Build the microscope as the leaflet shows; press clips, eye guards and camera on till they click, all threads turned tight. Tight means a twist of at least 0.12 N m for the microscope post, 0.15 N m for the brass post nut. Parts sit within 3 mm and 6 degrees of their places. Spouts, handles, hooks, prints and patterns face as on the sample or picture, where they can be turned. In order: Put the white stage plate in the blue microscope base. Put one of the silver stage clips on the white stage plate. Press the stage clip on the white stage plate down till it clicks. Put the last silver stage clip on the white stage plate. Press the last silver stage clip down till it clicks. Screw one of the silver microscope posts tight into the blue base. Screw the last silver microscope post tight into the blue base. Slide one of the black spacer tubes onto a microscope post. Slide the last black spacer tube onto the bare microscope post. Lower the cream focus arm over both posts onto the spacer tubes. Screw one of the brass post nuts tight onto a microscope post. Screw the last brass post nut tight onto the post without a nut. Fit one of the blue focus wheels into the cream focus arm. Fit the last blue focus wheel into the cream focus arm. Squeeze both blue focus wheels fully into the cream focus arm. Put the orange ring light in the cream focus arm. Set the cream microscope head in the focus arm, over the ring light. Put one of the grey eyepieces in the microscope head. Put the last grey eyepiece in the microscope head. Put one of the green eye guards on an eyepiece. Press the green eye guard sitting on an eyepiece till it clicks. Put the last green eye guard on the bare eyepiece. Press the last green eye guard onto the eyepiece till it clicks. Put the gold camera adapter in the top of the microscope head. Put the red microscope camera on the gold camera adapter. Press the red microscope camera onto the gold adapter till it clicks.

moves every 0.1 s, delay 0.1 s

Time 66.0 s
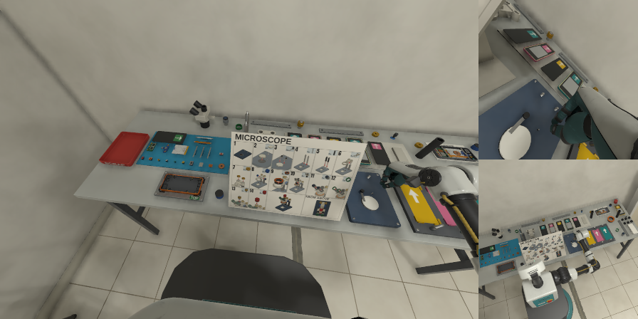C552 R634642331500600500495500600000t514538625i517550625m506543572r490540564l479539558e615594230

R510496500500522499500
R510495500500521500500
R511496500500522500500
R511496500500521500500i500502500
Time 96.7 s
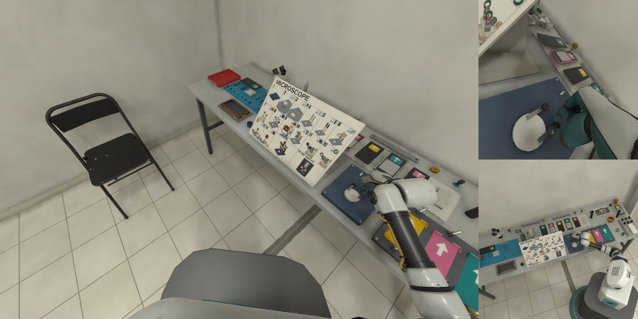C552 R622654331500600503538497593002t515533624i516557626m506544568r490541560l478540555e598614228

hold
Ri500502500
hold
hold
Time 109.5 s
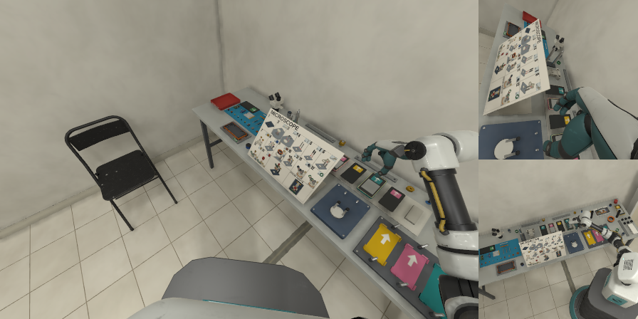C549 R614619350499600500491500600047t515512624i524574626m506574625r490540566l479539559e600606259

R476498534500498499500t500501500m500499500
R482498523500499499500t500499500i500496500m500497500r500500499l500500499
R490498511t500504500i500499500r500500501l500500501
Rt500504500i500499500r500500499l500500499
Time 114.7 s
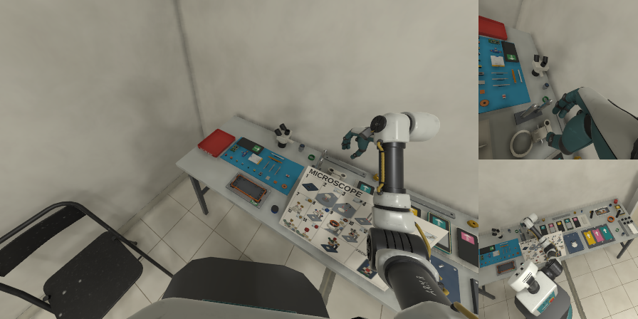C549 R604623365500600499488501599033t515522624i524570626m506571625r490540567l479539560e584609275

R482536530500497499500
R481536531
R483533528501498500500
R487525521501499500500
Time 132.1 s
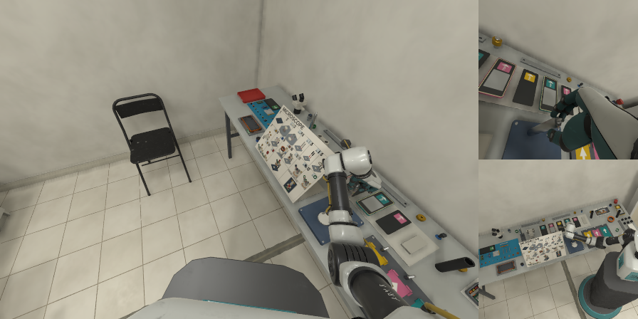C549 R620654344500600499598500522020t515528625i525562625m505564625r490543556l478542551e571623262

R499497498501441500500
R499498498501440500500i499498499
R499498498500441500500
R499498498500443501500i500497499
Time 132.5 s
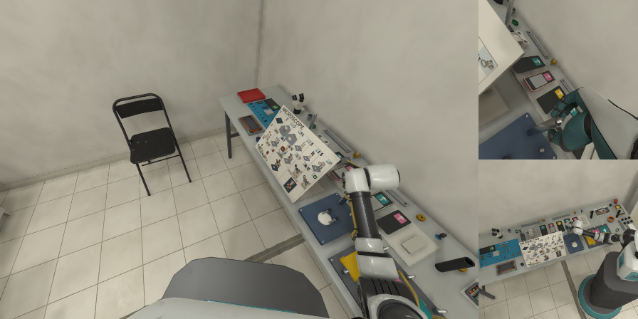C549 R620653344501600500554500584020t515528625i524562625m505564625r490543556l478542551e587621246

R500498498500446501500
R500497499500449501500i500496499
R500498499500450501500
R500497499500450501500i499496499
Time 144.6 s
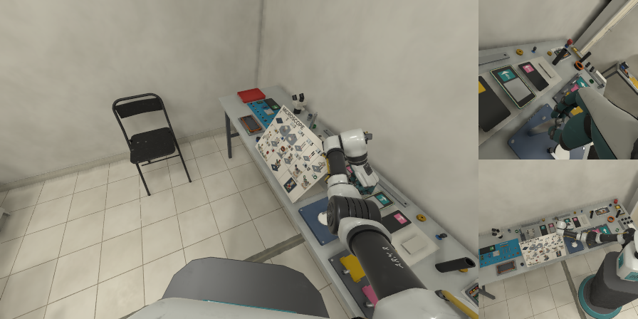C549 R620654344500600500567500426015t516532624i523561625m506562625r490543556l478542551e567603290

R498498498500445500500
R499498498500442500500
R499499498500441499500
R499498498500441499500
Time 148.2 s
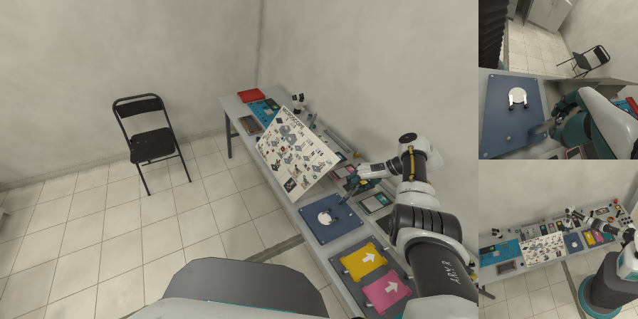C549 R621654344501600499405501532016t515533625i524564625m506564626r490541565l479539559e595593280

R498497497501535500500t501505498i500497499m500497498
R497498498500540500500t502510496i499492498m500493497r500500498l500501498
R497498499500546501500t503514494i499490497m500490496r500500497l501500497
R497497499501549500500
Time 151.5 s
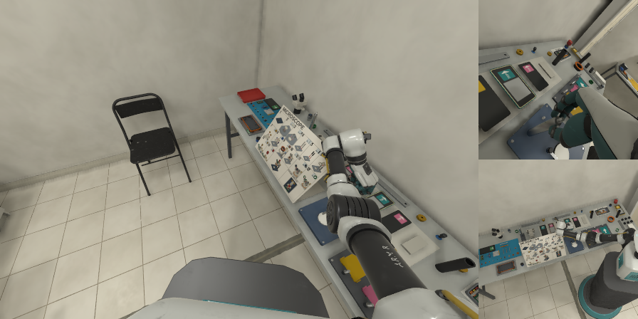C550 R620654344500600499571499429014t516533625i524562625m505562625r490543556l478542551e567605289

R499499498500450500500
R498499498500444500500i500501500m500501500
R499499498500441500500m500498500
R499498498500441500500
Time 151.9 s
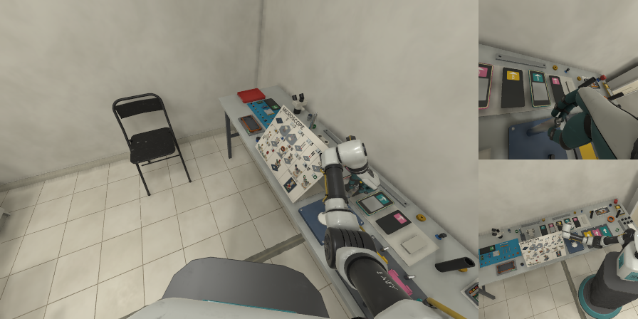C549 R620654344500600499600500491019t516531625i524565625m505565625r490543556l478542551e567619272

R499498499500441500500
R499498499501441500500
R499498499501440500500
R499498498501441501500t499498500r500499502l500499501
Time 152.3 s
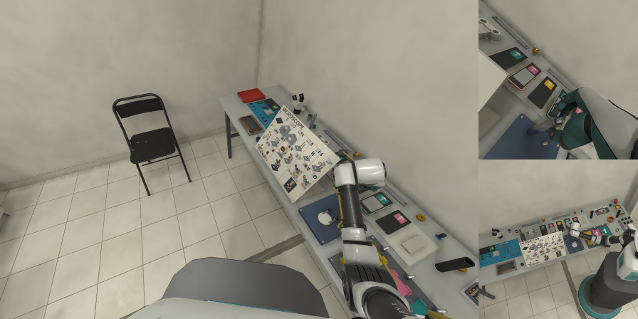C549 R620654344501600499577500564018t516531625i524564625m505563625r490543556l478542551e578624253

R499498499500442501500m500501500r500497503l501497503
R499498499500443501500r500498506
R499497500501445501500l501498503
R499497500501448501500
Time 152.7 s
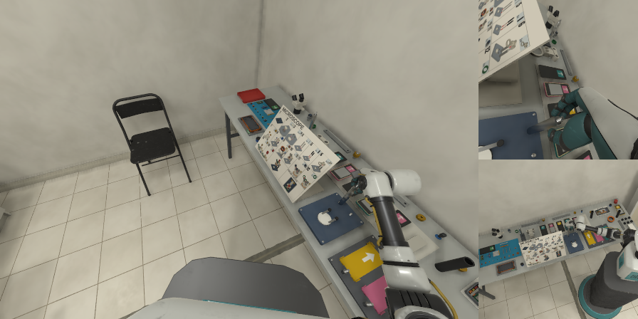C549 R620654344501600499512501599021t515529625i524565626m505564625r490540561l479539554e594616244

R499497500501450502500l500500501
R499498500500451501500l500501501
R500497500500451501500
R500497500500452501500m501500500
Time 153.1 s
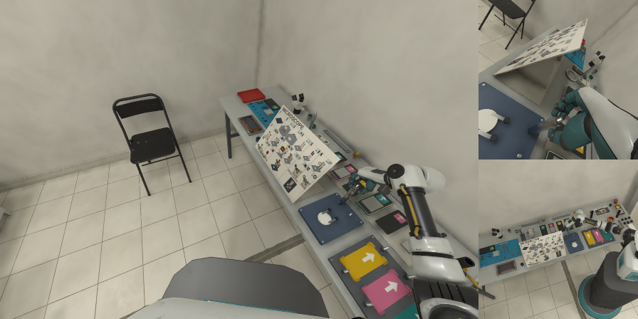C549 R620654344501600499450501587020t515529625i524565625m505564625r490541562l478540555e601608252

R500497500500452501500
R499498500500455501500
R498498500500461500500
R498498499500469500500m500499500
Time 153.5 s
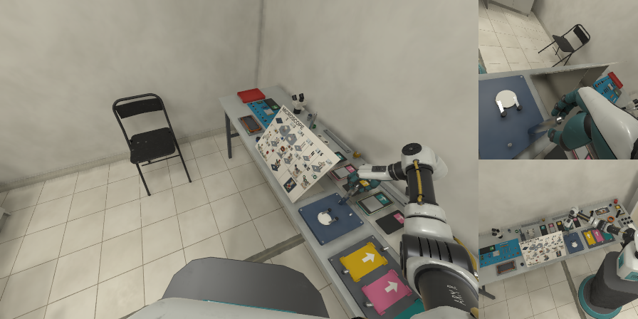C549 R620654344500600500410500544021t515529625i524565625m506565625r490541562l478540556e597599272

R498497498500475499500
R498497498500484500500r500500501l501500501
hold
hold
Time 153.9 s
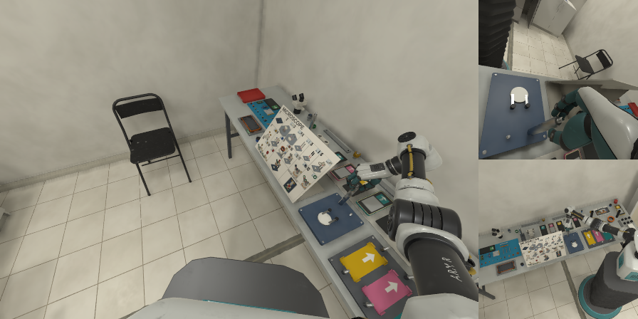C549 R620654344500600500402500522020t515529625i524564625m506564625r490541563l479540556e594591283

R499497498500500499500l500500501
hold
R498498498m500501500
hold
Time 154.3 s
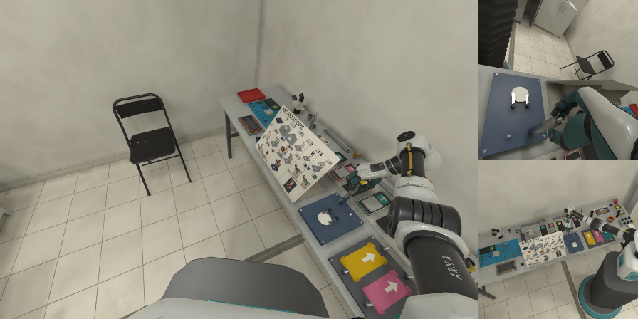C549 R620654344500600500402500522020t515529625i524564625m506564625r490541563l478540557e594591284

hold
R498497498500504500500t500506500i500495500m500495500r500499503l501499503
R498497498500510500500m500495500
R498498497500520500500t500506500i500495500m500495500
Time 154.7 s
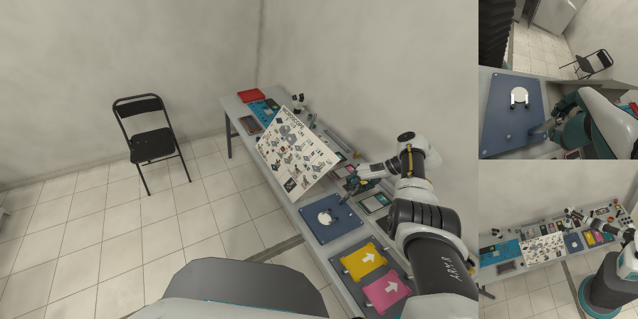C549 R620654344500600499404500527015t515532625i524562626m506563626r490540565l479539559e595593281

R499498497501528500500t500501499i499498499m500499499
R499498497501533500500t501507497i499496498m500497498r500501499l500501499
R499499497500538500500t503513496i498494498m500493497r500500497l500500497
R498498498500545500500t503516495i498492498m499490496l501500497
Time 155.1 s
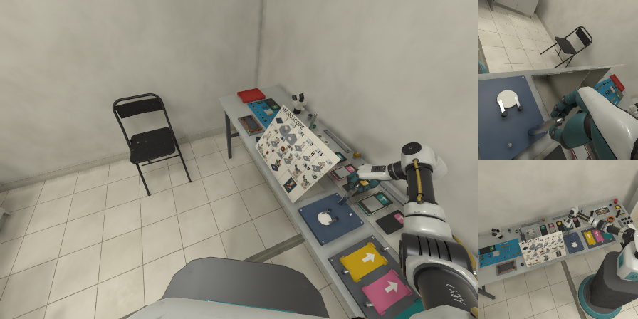C549 R620654344501600500418501558013t514534624i524561625m507563626r490540565l479539559e599602268

R497498499501545500500r500500497l501500497
R497497499501535500500r500500497l501501497
R498498499501524500500i499492497r500500497
R499498500500518500500r500500497l500500498
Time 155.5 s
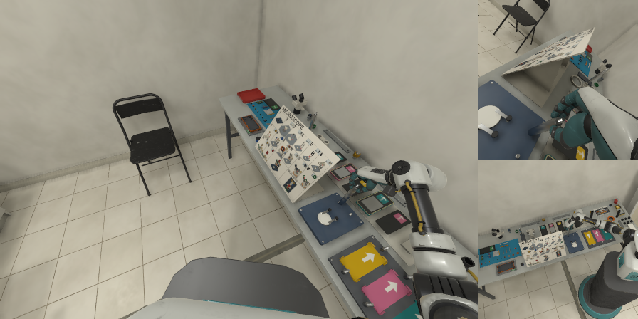C549 R619654344500600500460500592012t514535624i523561626m506563625r490540561l479540555e601609249

R499498499500517500500r500501497l500500498
R499498499500517500500t502510497i499495498m500493497l500500498
R499498499501517500500t502509497r500501498l500501498
R499498499500520500500t502510497r500501498
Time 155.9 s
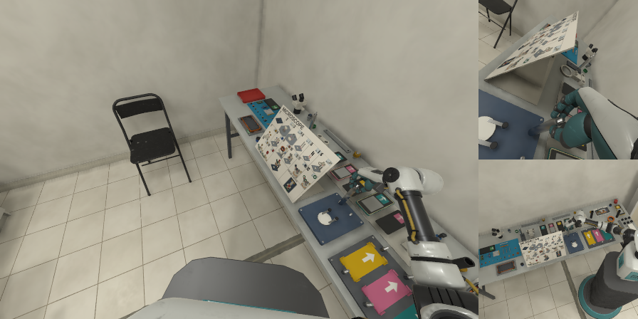C549 R620654344500600500478500598012t515535624i524561625m506562625r490541558l479540553e600611246

R499498499500531499500t501509497l500501499
R498498499500543499500r500501499l500501499
R498498499500552499500
R498498499500556500500t501510497i499494498r499501499l500501499
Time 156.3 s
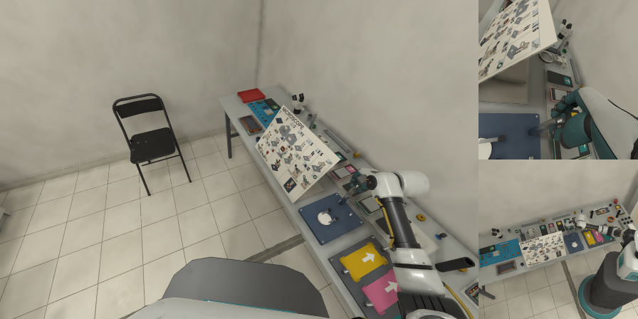C549 R619654344500600500522500597012t515535624i524561625m506563625r490542557l478541552e594616243

R499498500500559500500t501511497i499493498m500491497r499501499
R499498500500559499500t501513496i499492498m500490496
R499498499499559499500
R499498499499559499500t501514495r500501500
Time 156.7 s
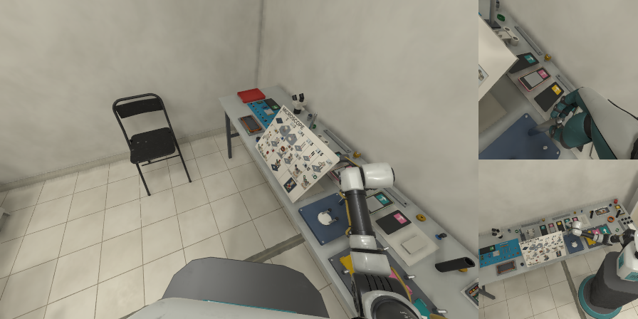C549 R619654344500600500588500547012t515535624i525561625m506562625r490543556l478542551e574624257

R499498499499560500500
R499499499499559500500
R500498499500559500500t500509497i498495498m500493497
R499498499500558499500t501511497i498494498
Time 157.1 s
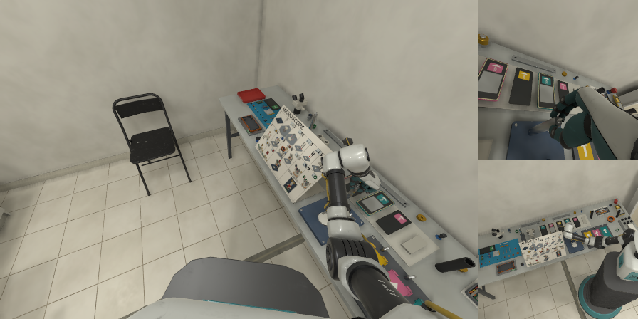C549 R620654344499600500596501470012t515534624i525560625m506562625r490543556l478542551e566616276

R499498498499552499500t500510497i498495498
R499498498499545500500
R499498498500529500500t501512496m499493497
R499498498500513500500t501514496i499494498m499492497
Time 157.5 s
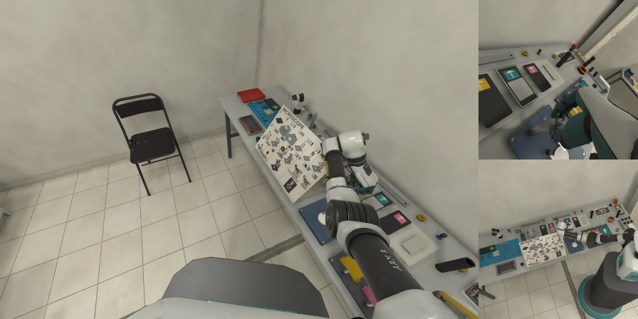C550 R620654344500600500563499422012t515534624i524560625m507562625r490543556l478542551e567601291

Rt501515495i499493498
hold
hold
R499498498500500500500
hold
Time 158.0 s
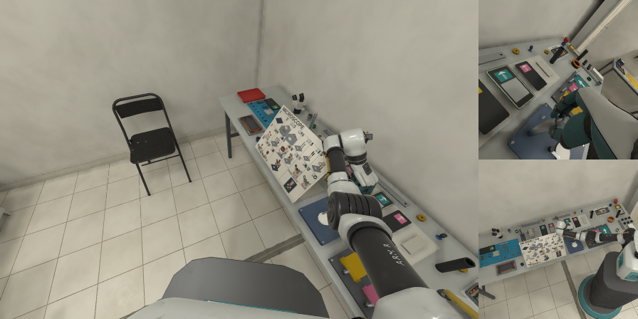C549 R620654344501600499561499420012t516534624i524560625m506561625r490543556l478542551e567600293

hold
hold
R498498498501495501500t500510497i499496499m500495498
R498498498501488501500t500502500i500499500m500499500
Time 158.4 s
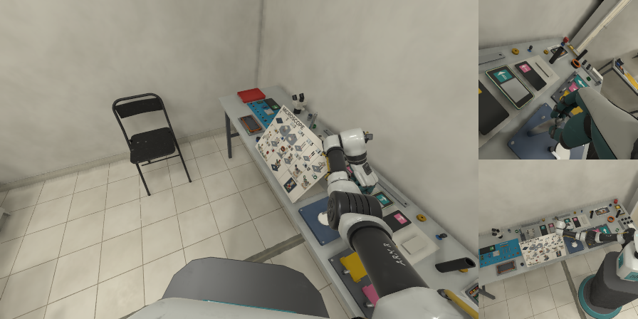C550 R620654344501600499560499420012t515534624i524560625m506561625r490543556l478542551e567600293

R498498498501474501500t500498500i500501500m500501500
R498499498500461500500t499497500i500503500m500504500
R498499498500450500500
R499499498500444500500m500502500
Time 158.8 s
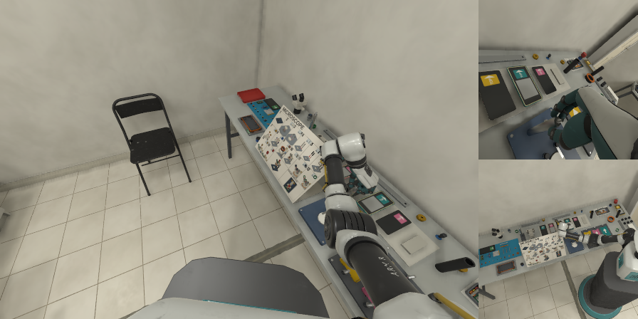C549 R619654344500600499585500447017t516531624i525563626m506564625r490543556l478542551e566609285

R499498498501441500500t500499500
R499498498501441500500
R499498498501441499500
R500498499500441499500
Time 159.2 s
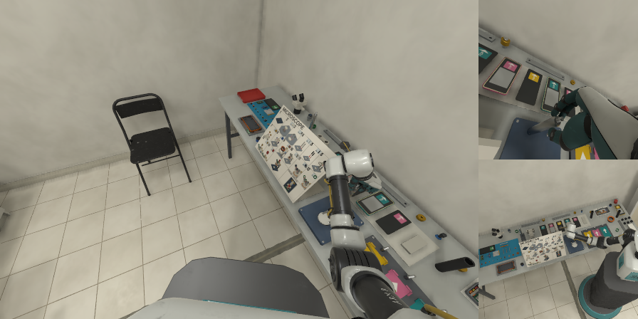C549 R620654344500600500595500530019t515530624i524564626m506565625r490543556l478542551e571624262

R499498499500442500500
R499498499500441501500i500499499
R499498499501442501500
R500498499501443501500
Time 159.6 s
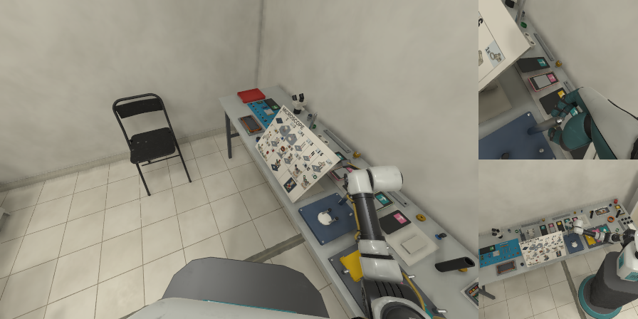C549 R619654344501600499556501583019t515530624i525564625m506565625r490543556l478542551e582623250

R500498499501445501500
R500498499500448501500
R500497500500450501500
R500497500500451501500
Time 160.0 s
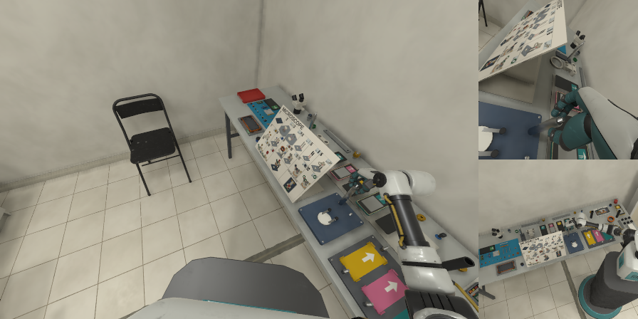C549 R619654344501600499480501598019t515530624i525564625m506565626r490543556l478542551e599612246

R500497500500451501500
R500498500500451500500
R500498500500452500500
R500498500501455500500m500499499
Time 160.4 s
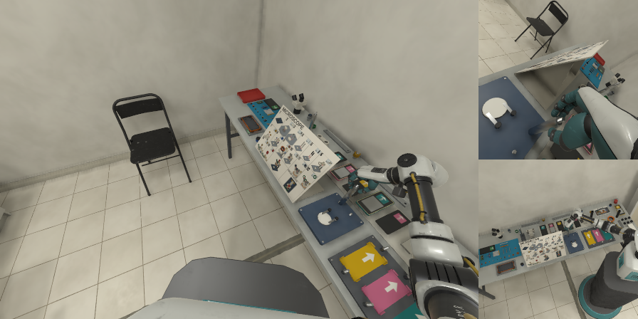C549 R620654344501600499425501567019t515530624i525564625m506565626r490543556l478542551e600605262

R499498500501462500500
R499498500500468500500
R498498499499474500500
R498497498500484500500i500501501m500500501r500499502l500499501
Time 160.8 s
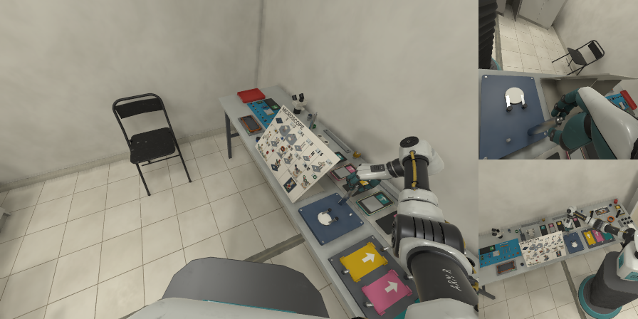C549 R620654344500600500404500528019t515530624i525564625m506564625r490543556l478542551e595593281

R498497497500493499500
Rr500498503l501499504
Rt500499500i499500500r500498503l501499503
R498498498t500501500i499497500m500498500r500499506l501498507
